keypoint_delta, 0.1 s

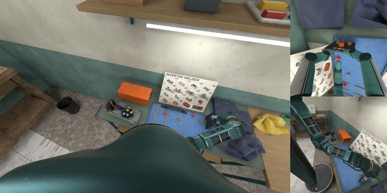R 528 691 242, 11 94 32, -72 30 -63, 31, tips 0 -24 153, 21 12 153, -21 12 153. Base. Camera 843, 0 84 54, 100 0 0

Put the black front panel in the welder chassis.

R499503500505498502498501497t500500500i500500500m500500500
